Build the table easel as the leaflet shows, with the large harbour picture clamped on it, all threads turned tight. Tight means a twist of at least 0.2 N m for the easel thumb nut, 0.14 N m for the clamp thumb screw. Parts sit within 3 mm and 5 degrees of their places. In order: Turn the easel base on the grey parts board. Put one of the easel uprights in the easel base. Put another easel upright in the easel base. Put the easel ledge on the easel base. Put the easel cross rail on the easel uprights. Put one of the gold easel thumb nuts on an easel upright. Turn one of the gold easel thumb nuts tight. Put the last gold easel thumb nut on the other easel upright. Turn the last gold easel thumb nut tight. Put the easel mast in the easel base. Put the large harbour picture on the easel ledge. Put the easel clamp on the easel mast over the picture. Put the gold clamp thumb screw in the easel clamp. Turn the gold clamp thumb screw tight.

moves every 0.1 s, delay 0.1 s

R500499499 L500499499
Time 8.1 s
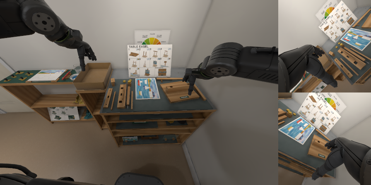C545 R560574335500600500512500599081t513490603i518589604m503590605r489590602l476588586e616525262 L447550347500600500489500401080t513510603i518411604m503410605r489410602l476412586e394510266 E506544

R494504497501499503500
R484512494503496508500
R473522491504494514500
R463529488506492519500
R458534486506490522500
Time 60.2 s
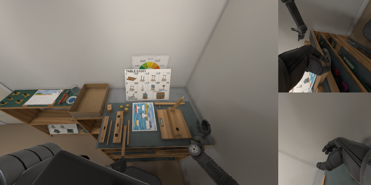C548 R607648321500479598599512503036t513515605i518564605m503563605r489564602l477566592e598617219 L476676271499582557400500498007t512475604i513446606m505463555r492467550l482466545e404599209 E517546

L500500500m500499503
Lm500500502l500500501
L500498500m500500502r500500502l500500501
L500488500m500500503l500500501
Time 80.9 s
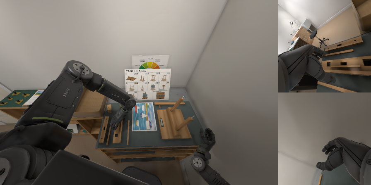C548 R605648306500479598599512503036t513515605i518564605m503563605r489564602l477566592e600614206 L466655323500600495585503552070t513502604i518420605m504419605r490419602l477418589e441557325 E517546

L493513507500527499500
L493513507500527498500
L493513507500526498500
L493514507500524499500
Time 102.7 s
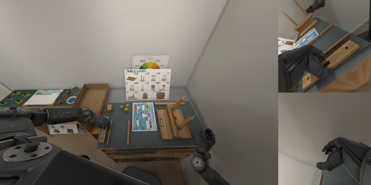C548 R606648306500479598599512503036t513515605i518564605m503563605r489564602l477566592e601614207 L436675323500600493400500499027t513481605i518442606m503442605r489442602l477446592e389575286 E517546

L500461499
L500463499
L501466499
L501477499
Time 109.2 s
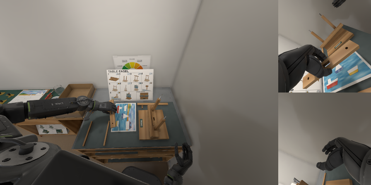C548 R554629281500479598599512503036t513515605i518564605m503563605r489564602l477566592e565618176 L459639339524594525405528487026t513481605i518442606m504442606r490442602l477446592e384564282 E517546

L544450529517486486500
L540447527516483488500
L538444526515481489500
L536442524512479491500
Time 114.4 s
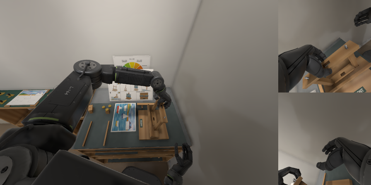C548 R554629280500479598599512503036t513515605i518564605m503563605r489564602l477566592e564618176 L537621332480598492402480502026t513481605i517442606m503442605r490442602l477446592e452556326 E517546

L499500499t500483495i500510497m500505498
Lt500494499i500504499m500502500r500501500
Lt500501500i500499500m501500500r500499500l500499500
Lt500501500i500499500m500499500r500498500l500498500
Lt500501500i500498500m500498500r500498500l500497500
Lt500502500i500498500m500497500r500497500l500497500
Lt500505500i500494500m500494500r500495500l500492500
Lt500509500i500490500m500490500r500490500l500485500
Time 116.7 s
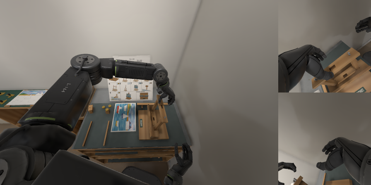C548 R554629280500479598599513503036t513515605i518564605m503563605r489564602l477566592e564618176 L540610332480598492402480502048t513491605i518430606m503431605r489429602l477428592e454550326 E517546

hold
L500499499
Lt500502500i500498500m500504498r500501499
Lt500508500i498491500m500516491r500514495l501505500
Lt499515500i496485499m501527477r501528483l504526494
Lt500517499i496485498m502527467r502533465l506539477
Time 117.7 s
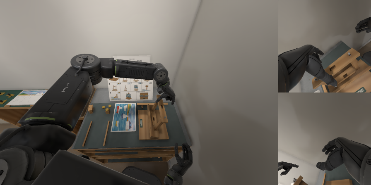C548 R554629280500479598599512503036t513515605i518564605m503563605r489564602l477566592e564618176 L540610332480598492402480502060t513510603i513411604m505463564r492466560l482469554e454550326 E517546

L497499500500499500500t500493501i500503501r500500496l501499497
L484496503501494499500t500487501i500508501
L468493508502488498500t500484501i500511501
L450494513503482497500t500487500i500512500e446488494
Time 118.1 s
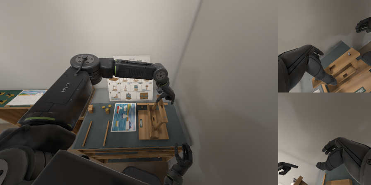C548 R554629280500479598599513503036t513515605i518564605m503563605r489564602l477566592e564618176 L538610333480598492402480499048t513501604i513417605m505463562r491466556l482467550e449549326 E517546

L437497518504478497500t500488500i500513500
L430505520503476497500t500493500i500512500
L429513522503475497500t500496500i500506500
L431523523502475497500t500498500
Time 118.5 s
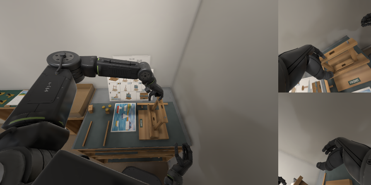C548 R554629280500479598599512503036t513515605i518564605m503563605r489564602l477566592e564618176 L520609339486599492404484476027t513488604i513432605m505463562r492466556l482467550e430547322 E517546

L433531524501475498500t500490499i500507500m500500499r500500498l500500499e447512478
L435536524501476499500t500501500i500501500m500501500r500500499l500500501e454515478
L436538523501477499500t501492499i501510499m500500499r500500499l500500499e458515477
L436538523501477499500t500504500i500498500m500500501r500500501l500500501e464516477
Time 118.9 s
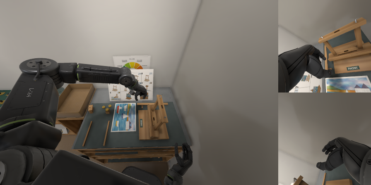C548 R554629280500479598599512503036t513515605i518564605m503563605r489564602l477566592e564618176 L499619347491599490413487451021t513484604i513436605m505464562r492466555l482467550e414552315 E517546

L436539523501477499500e467515477
L436539523501477499500
L437539523501477499500
L437539523501478499500
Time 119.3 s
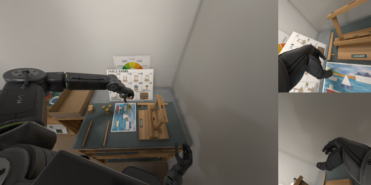C548 R554629280500479598599512503036t513515605i518564605m503563605r489564602l477566592e564618176 L480631354496599489428489432024t513486604i513435605m505463563r492466556l482467550e404557308 E517546

L438540524502478499500
L438541524503480499500
L439542525505481499500
L441543525506482500500e497515495
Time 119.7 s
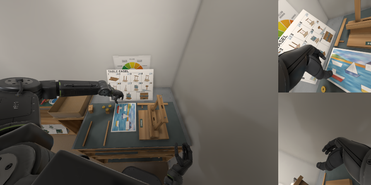C548 R554629280500479598599512503036t513515605i518564605m503563605r489564602l477566592e564618176 L461644362500599490445491417025t513487604i513435605m505463563r492466556l482467550e399562304 E517546

L443544525507483501500
L448543523507485501500
L454542521507488501500
L466539515505491501500
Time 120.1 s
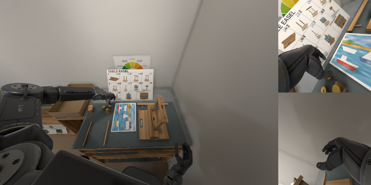C548 R554629280500479598599512503036t513515605i518564605m503563605r489564602l477566592e564618176 L443657370501600496461497408025t513487604i513435605m505463563r492466556l482467550e400567303 E517546

L478535510
L489524505502497501500
L497513502
hold
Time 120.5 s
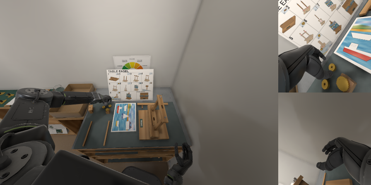C548 R554629280500479598599512503036t513515605i518564605m503563605r489564602l477566592e564618176 L436668374501600499467499406025t513487604i513435605m505463563r492466556l482467550e403573304 E517546

hold
hold
hold
hold
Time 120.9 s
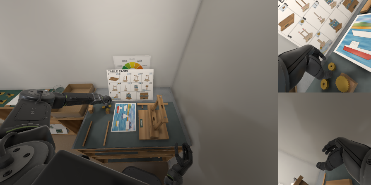C548 R554629280500479598599512503036t513515605i518564605m503563605r489564602l477566592e564618176 L436669374500600500467500406025t513487604i513435605m505463563r492466556l482467550e403574304 E517546

hold
L502498499
hold
L502498499
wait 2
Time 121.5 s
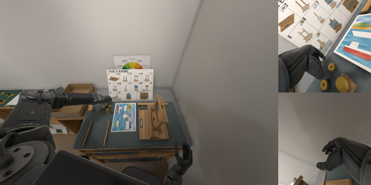C548 R554629280500479598599512503036t513515605i518564605m503563605r489564602l477566592e564618176 L436668374500600500467500406025t513487604i513435605m505463563r492466556l482467550e403574304 E517546

L501504498
L500509498
L500513498
L500514498
L500514498
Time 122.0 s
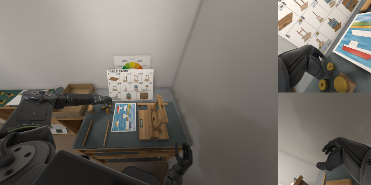C548 R554629280500479598599512503036t513515605i518564605m503563605r489564602l477566592e564618176 L436671374500600500467500406025t513487604i513435605m505463563r492466556l482467550e404576305 E517546

L501513499
L501509499
L500505499
hold
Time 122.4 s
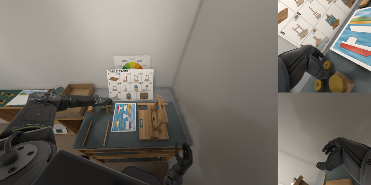C548 R554629280500479598599512503036t513515605i518564605m503563605r489564602l477566592e564618176 L436675374500600500467500406025t513487604i513435605m505463563r492466556l482467550e406579305 E517546

Lt500497500i500502500
Lt500495500i500505500
hold
Lt500496500i500504500
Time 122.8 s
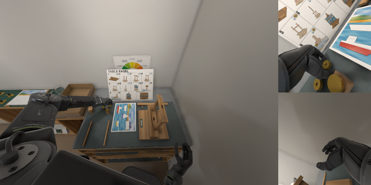C548 R554629280500479598599512503036t513515605i518564605m503563605r489564602l477566592e564618176 L436676374500600500467500406020t513483604i513438605m505463563r492466556l482467550e406579305 E517546

Lt500497500i500504500
Lt500497500i500504500
Lt500497500i500504500
Lt500497500i500504500
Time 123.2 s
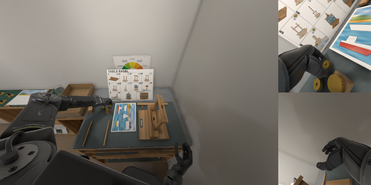C548 R554629280500479598599512503036t513515605i518564605m503563605r489564602l477566592e564618176 L436676374500600500467500406014t513480604i513443605m505463563r492466556l482467550e406579305 E517546

Lt500496500i500504500
Lt500498499i500503499
Lt500492498i501508497m500500498r500500498l500500498
Lt501487497i502514496m500500497l501500498
L501497499t501486496i502513496r500500497
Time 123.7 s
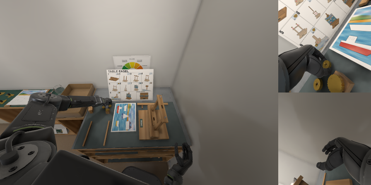C548 R554629280500479598599512503036t513515605i518564605m503563605r489564602l477566592e564618176 L436676374500600500467500406012t513479604i513445605m505463562r492466555l482467549e406579305 E517546

L501488499t501486496m500500497l501499498
L501477499t501485496i501513496m500500497r500500498l501500498
L500471499t501486496r500500498l500500498
L500470499i502514496m500500497r500500498l500500498
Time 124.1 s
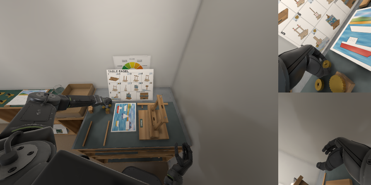C548 R554629280500479598599512503036t513515605i518564605m503563605r489564602l477566592e564618176 L436672374500600500467500406011t513478604i513445605m505463558r492466552l483467547e404576304 E517546

L500478498
Lm500500497r500500498l500500498
hold
hold
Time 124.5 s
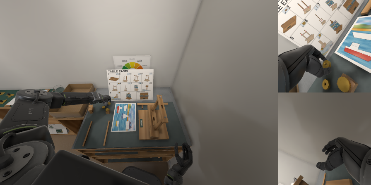C548 R554629280500479598599512503036t513515605i518564605m503563605r489564602l477566592e564618176 L436666374500600500467500406011t513478604i513445605m505463555r492467550l482467545e402572303 E517546

Lm500499498r500499498l500499499
hold
L503497498
L515491496501499501500
L528483493
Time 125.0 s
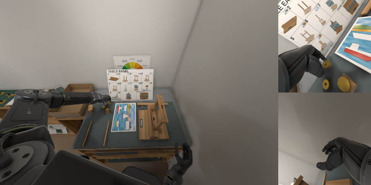C548 R554629280500479598599512503036t513515605i518564605m503563605r489564602l477566592e564618176 L437665374500600500467500406011t513478604i513445605m505462552r492466548l482466543e401572303 E517546

L544474490501498502500e499497500
L554468487501497503500
L561464486500497504500
L563463485500497504500
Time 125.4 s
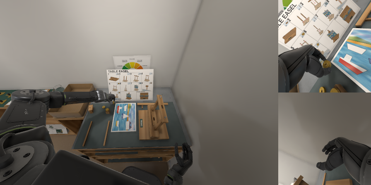C548 R554629280500479598599512503036t513515605i518564605m503563605r489564602l477566592e564618176 L451657371497600500470500405011t513478604i513445605m505462552r492466548l482466543e401572303 E517546

L564463485500497504500
L564462485500497504500e523497520
L564463485500497504500e528495523
L564462485500498504500e532493525
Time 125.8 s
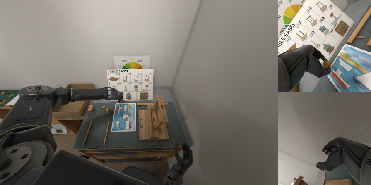C548 R554629280500479598599512503036t513515605i518564605m503563605r489564602l477566592e564618176 L473645366492600500473498404011t513478604i513445605m505462552r492466548l482466543e408571309 E517546

L564463485500498504500e538495526
L565463485501498504500e543493527
L565463485500497504500e549492527
L565463484500497504500e553483527
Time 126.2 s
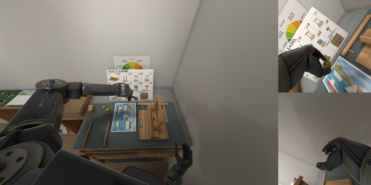C548 R554629280500479598599512503036t513515605i518564605m503563605r489564602l477566592e564618176 L490635362489599501475498403011t513478604i513445605m505462552r492466548l482466543e420569317 E517546

L564463484500497504500e561468527
L564462484500497504500t502486496r500499499l500499499e565457524
Re499500500 L563462485501497504500e571449519
L563462485500497505500e574445511
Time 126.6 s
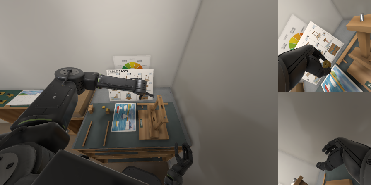C548 R554629280500479598599512503036t513515605i518564605m503563605r489564602l477566592e564618176 L510624357485599500479497402011t513478604i513445605m505462552r492465547l482465543e439558324 E517546

L563462485500497505500e576446503
L562463485500497504500e577446494
L559465485501498504500e572452487
L553471487501498503500e566459482
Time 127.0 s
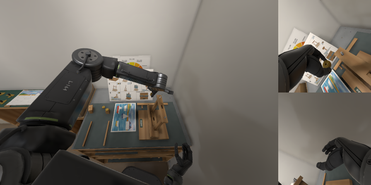C548 R554629280500479598599513503036t513515605i518564605m503563605r489564602l477566592e563618176 L529613353480598500482496402011t513478604i513445605m505462552r492465547l482465543e462542324 E517546

L538486490e551473484
L524501493500499501500e534489489
L510507496
hold
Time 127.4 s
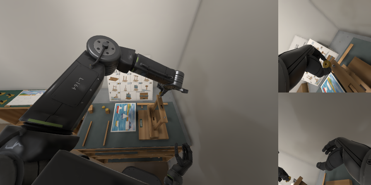C548 R554629280500479598599513503036t513515605i518564605m503563605r489564602l477566592e563618176 L539610350478597500483496401011t513478604i513445605m505462552r492465547l482465543e475535320 E517546

hold
L499501499501500500500
hold
hold
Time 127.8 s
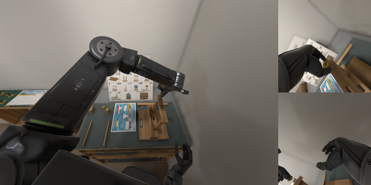C548 R554629280500479598599513503036t513515605i518564605m503563605r489564602l477566592e564618176 L539611350478597500483496401011t513478604i513445605m505462552r492465547l482465543e476536320 E517546

L499503500
L498506501500500501500
L498508501
L498507500
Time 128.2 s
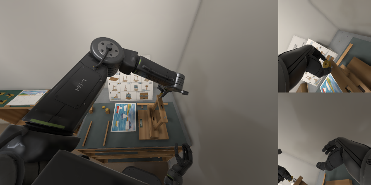C548 R554629280500479598599513503036t513515605i518564605m503563605r489564602l477566592e564618176 L539613351477597500483496401011t513478604i513445605m505462552r492465547l482465543e476537320 E517546

L498506499
L498506499
L497506499
L497506499
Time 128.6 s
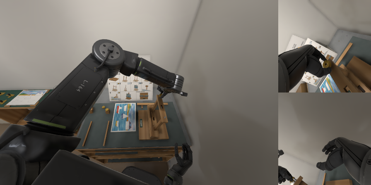C548 R554629280500479598599513503036t513515605i518564605m503563605r489564602l477566592e563618176 L538615351476597500483496401011t513478604i513445605m505462552r492465547l482465543e476538320 E517546

L498505499
hold
L499501499
hold
hold
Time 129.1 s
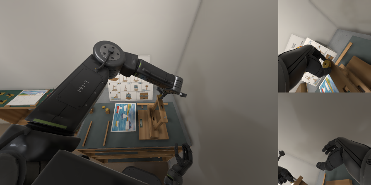C548 R554629280500479598599513503036t513515605i518564605m503563605r489564602l477566592e564618176 L538616351477597500483496401011t513477604i513445605m505462552r492465547l482465543e476539320 E517546

R491504507495499501500 L499500499497513500500t503481494i503519493r499499500
R482508515489498502500 L499500499494527500500t503480493i503521492
R472513524482497503500 L499500499491538499500t503479493e465507510
R465515530478496503500e470513517 L498500500490543499500t502479493
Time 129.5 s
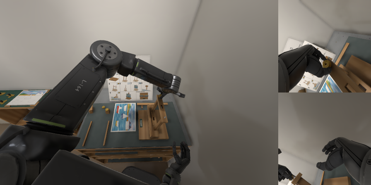C548 R550632284499488599599515503036t513515605i518564605m503563605r489564602l477566592e559619177 L538616351476597500464491407011t514477604i514445605m505462552r491464547l482465542e471539322 E517546

R462517533476496503500e475516527 L498500500490545499500
R462517534475495503500e482518535 L499500500490546499500
R467516533478496503500e482516535 L500500500490546499500
R473514531482496503500 L500500500490546499500
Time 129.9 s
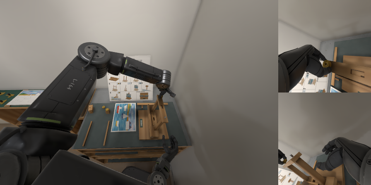C548 R539638295496513599598519502036t513515605i518564605m503563605r489564602l477566592e552625186 L539616351477597501425482436011t515477604i513445605m505462552r491464547l482465542e462542324 E517546

R481511530488497502500 L500500499490545499500
R488508527 L499500499489545499500
R494505519 L500500499489545499500
L500500499489546498500
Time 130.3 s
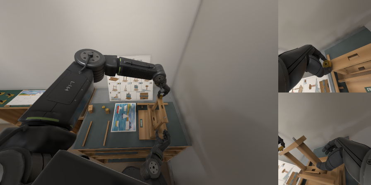C548 R534642303493523597598521502036t513515605i518564605m503563605r489564602l477566592e547627194 L539616351477597501405478480011t515477604i513445605m505462552r491464547l482465542e458549325 E517546

L500501499489546498500
R500500500 L500501498490545498500e521523498
L500501498491536499500t499479493i503521492
L500501498494526499500t499484495i502516494
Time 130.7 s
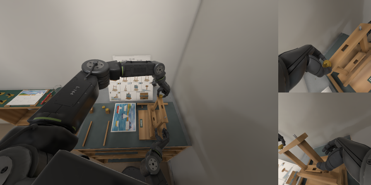C548 R534642304493523597598521502036t513515605i518564605m503563605r489564602l477566592e546628195 L539616351479598501406479527011t515477604i513445605m505462552r491464547l482465542e462556325 E517546

L500500498496515500500t500494499i501506499
L500500498499504500500t501500500i501500500
L499500499503484501500t501501500i501499500
L499500499508463501500t500502500i500498500e479479503
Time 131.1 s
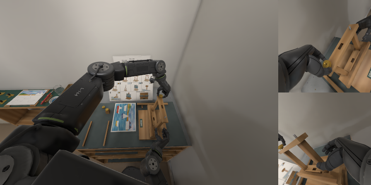C548 R534642304493523597598521502036t513515605i518564605m503563605r489564602l477566592e546628195 L539616350479598500409480536013t515479604i513444605m505462552r491464547l482465542e464557325 E517546

L499499499512448501500t500502500i500498500
L500498498513440500500t500505500i500495500m500500502r500501501l500500501
L500498497513438499500t499504500i500494500m500501505
L500498497513437499500t498503500i499496500m500502506r500501505l500501503e512457493
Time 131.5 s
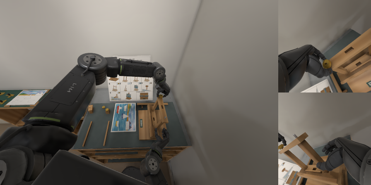C548 R534642304493523597598521502036t513515605i518564605m503563605r489564602l477566592e547628195 L538617351476597500405477477019t515483604i513439605m505463555r491465548l481465543e459546325 E517546

L501498497514437499500m500501506r500501504l501502505e520471493
L501498498514439499500t499497500i500503500m500500506r500501507l501502506e523492496
L501498499513447499500t499495500i500505500
L501497500511459499500i500505500
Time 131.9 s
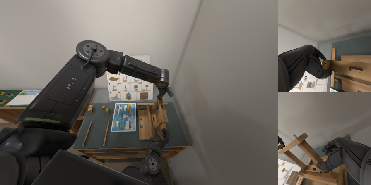C548 R534642304493523597598521502036t513515605i518564605m503563605r489564602l477566592e546628195 L538616350477597499439485422017t513482604i513440605m505464562r491466555l482467549e464540323 E517546

L501498500507474499500t500496500i500505500
Lt500496500i500505500
Li500505500
Lt501496499i501505499m500500499
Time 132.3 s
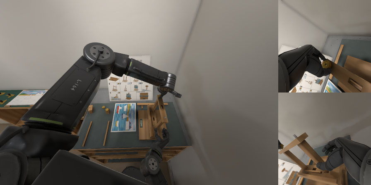C548 R534642304493523597598521502036t513515605i518564605m503563605r489564602l477566592e546628195 L539616350478598500458490410012t512479605i513443606m506464563r491466556l482467550e468541323 E517546

Lt501487497i502513496m500500498r500500498l500499498
Lt502479493i503520492m500500497l501500498
Lt502478493i503521492m500500497r500500497l501500498
Lt502477492i503521492m500500497l501500498
L499500498i504521492m500500497r500500498
L498500498r500500498l500500498
Lm500500497r500500498l500500498
